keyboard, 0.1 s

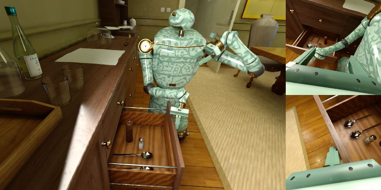R 239 622 708, -15 80 -58, -97 0 26, 0. L 346 247 899, -77 64 -2, -2 1 100, 110. Camera 833, 2 49 87, 100 -4 0

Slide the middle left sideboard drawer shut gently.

R> a10 k1 e2 L> w1
